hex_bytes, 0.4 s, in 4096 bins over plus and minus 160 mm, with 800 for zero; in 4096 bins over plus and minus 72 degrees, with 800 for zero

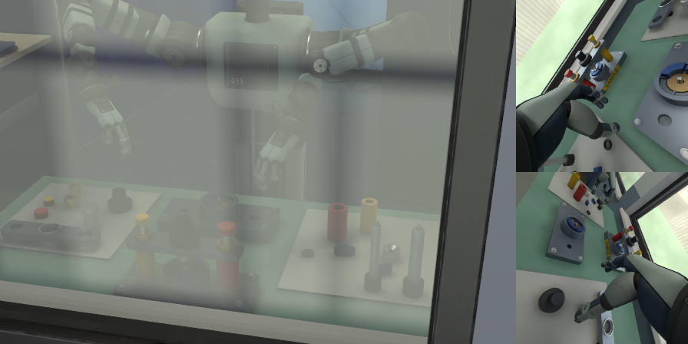R -341 671 1616, 0 100 0, 65 0 -76, 81, tips 13 -11 103, 20 89 104, 5 90 105, -8 34 55. L 18 699 1478, -8 100 4, 55 1 84, 38, tips 12 -14 104, 20 -64 106, 6 -65 106, -8 -34 55. Base. Camera 844, 0 42 91, 100 1 0

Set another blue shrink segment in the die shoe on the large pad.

8038047FF8008008000008008008008008008008008008008008008003B58B27A38228616FC86C800800800800800800800800800800800800800800800
